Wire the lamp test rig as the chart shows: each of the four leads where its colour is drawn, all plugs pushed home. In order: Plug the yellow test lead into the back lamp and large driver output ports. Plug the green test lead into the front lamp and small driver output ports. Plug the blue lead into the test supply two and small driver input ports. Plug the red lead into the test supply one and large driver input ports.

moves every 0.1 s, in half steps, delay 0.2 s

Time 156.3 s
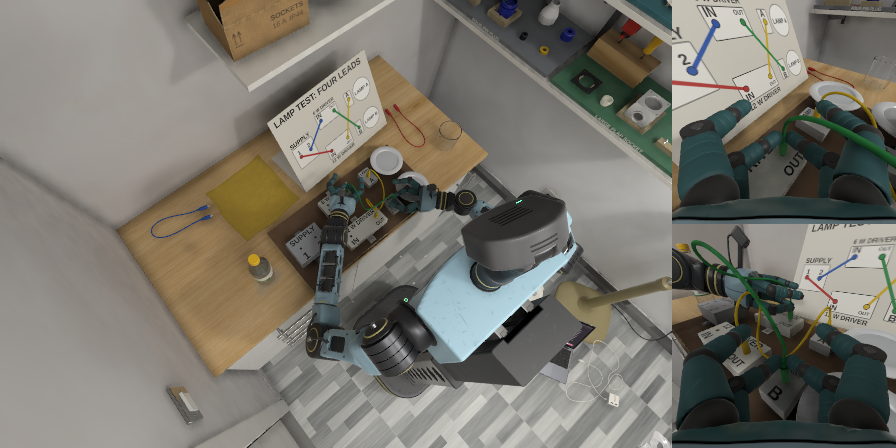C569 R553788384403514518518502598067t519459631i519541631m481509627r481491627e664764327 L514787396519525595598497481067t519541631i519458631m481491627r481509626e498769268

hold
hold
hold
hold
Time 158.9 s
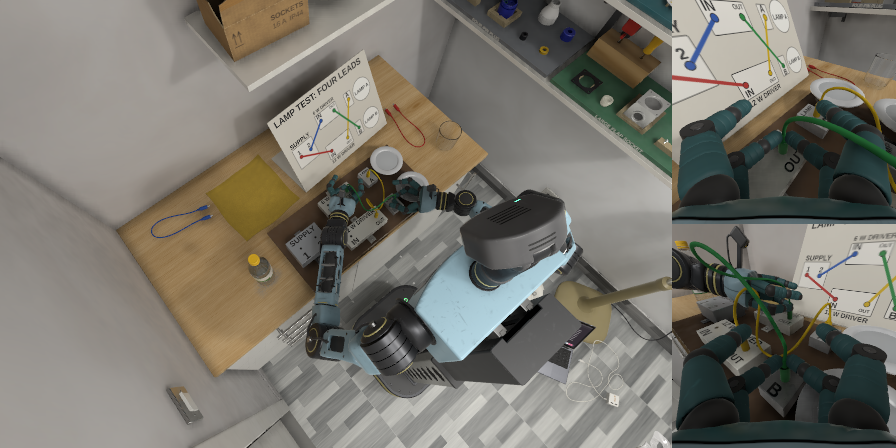C569 R553789384403515518518502598067t519459631i519541631m481509627r481491627e664764327 L514789395519526595598497481067t519541631i519458631m481491627r481509626e498769267

L504498498
Le497498500
hold
hold
hold
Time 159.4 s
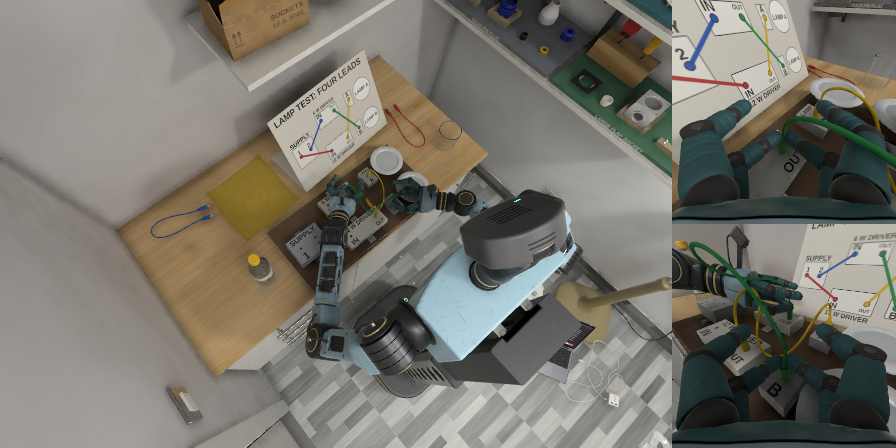C569 R553789384403515518518502598067t519459631i519541631m481509627r481491627e664764327 L514789395519526595598497481067t519541631i519458631m481491627r481508626e499769267

Rt500506500i500494500m500508504r500491505 L502500497t500500495i500502493m500494501r500507501
Rt500512500i500488500 Lt500489484i500513482m500465504r500535504
Rt500512500 Lt500487482
Rt500502499i500496499m500498500r500501500 Lt500489485i500511486
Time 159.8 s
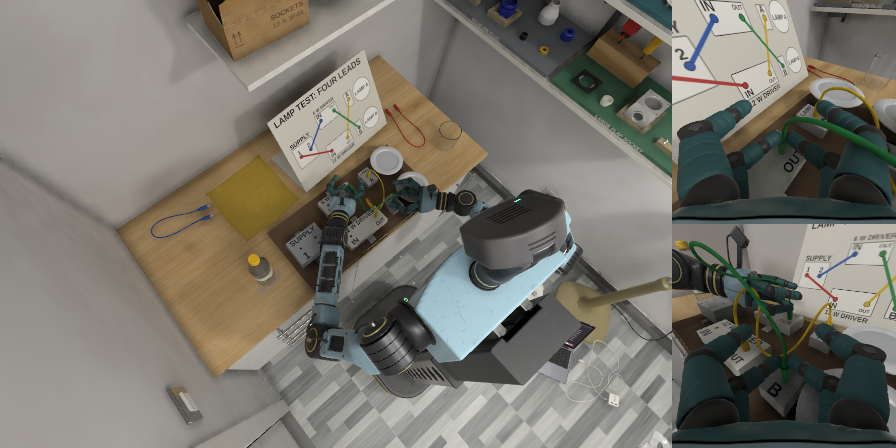C569 R553789384403515518518502598061t519462631i519539631m481511629r481489628e664764326 L514789395519526595598497481064t519541629i519460628m481489627r481511627e498769267

Rt500504500i500494500m500510501r500490501 Lt500496496i500502499m500497497r500504497
Ri500496500m500512500r500489500 Lt500493499i500513496m500523487r500477487
Lt500498498i500502497m500510484r500490484
Rt500502500 Lm500506484r500494484
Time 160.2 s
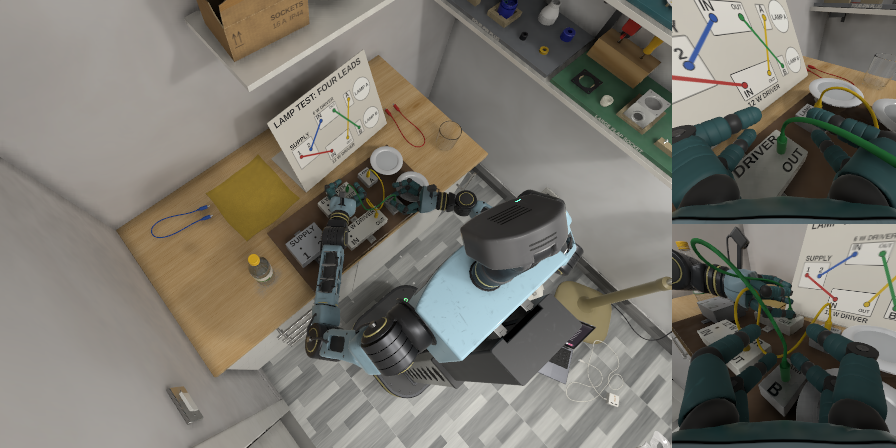C569 R553789384403515518518502598046t519469631i519531631m481515631r481484631e664764327 L514789395519526595598497481040t519528613i519472614m481459631r481540630e498769267

Lm500499488r500501488
Lt500498499i500512494m500498502r500502502
Lt500490495i500523487m500512499r500488499
Lt500499499i500501499m500502498r500497498
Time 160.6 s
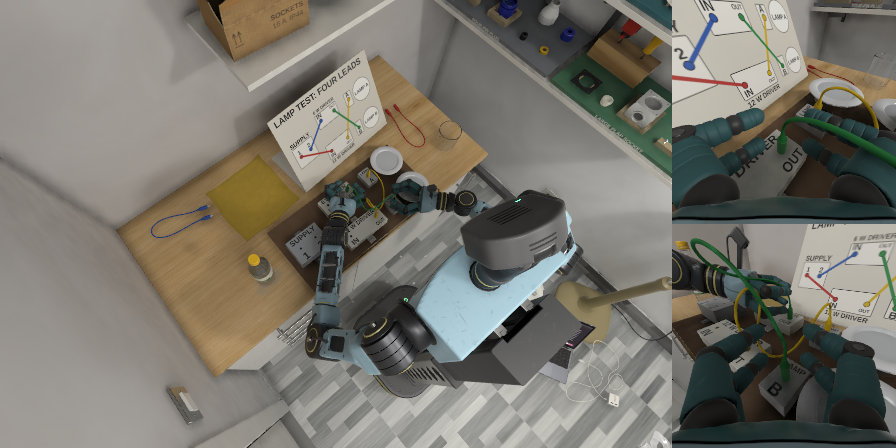C569 R553789384403515518518502598039t519473631i519527631m481527631r481473631e664764327 L514789395519526595598497481035t519525611i519475611m481473613r481527612e498769267

L501498498t500504500i500489503m500500494r500500495
Lt500507502
R504498498 L501498496i500491503m500497498
R512496497 L499496489
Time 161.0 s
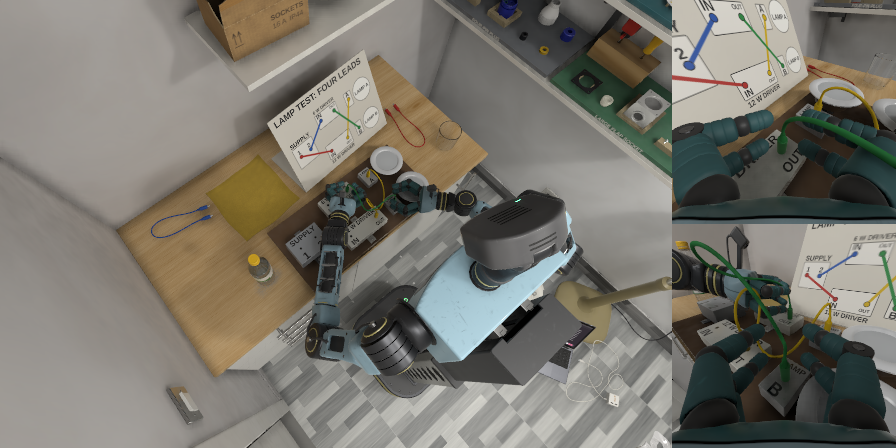C569 R553789384403515518518502598039t519473631i519527631m481527631r481473631e664764327 L514789395519526595598497481028t519524609i519480608m481476612r481523611e498769267

R527494496 L497492475
R551490490 L492486453
R576484488 L488480432
R590480490500500503500 L485476419498500499500
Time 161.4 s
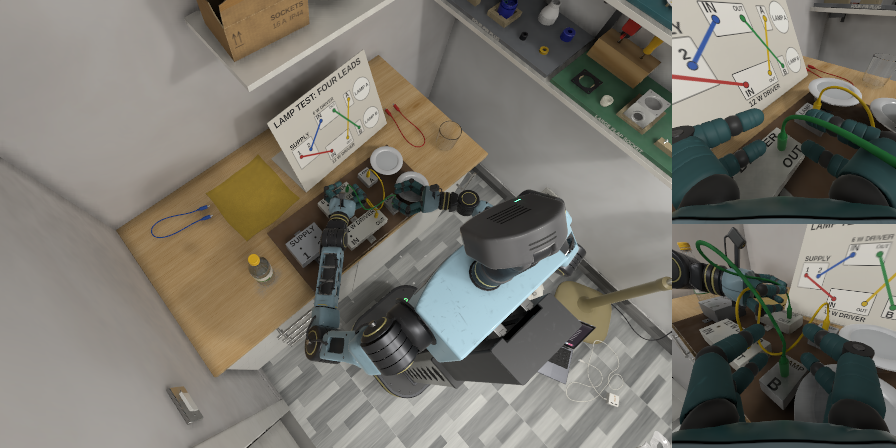C569 R556788384403515517518502598039t519473631i519527631m481527631r481473631e665763325 L514788393519526595598497481035t519526610i519475610m481474610r481526610e498769265

R595476496502500507500 L486474415496500499500
R594476503503500515500 L486472418490500503500
R593474508505500519500 L485470419485500503500
R593472515504502524500 L485468419479500504500e475462435
